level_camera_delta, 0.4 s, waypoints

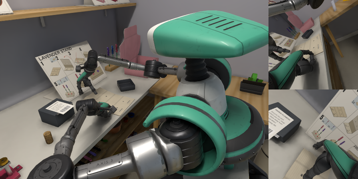R -275 491 853, 21 97 -10, -88 23 41, 96, tips 15 -11 123, 22 101 126, 6 100 125, -10 41 66, -21 39 60. L -153 556 687, 3 99 16, -18 16 -97, 0, tips 32 -78 94, 28 -109 122, 6 -40 64, -10 -37 59, -22 -37 55. Base. Camera 556, -1 49 87, 100 2 0

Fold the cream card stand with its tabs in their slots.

R499504501500500500500t500501500i502502499m501504500r500500500l500500500 L497514497494499501500t500500500i496519504m500500500r500500500l500500501
